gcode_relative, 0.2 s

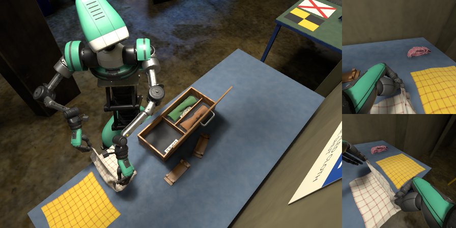R 551 -125 938, 11 46 -88, 93 -36 -7, 0, tips 15 43 124, 22 51 126, 7 51 126, -12 47 121, -28 49 110. L 756 42 937, 35 -45 -82, -72 -69 7, 0, tips 12 -53 121, 21 -44 123, 7 -56 127, -13 -47 122, -27 -49 110. Base. Camera 1130 254 2069, -56 7 -82, 9 100 2

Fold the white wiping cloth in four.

T1 G91 G1 X-10.4 Y11.4 Z-8.5 A-2.2 B-1.8 C-0.4 S0.0
T2 G91 G1 X-10.6 Y12.0 Z-8.8 A-0.5 B3.0 C-0.7 S0.0
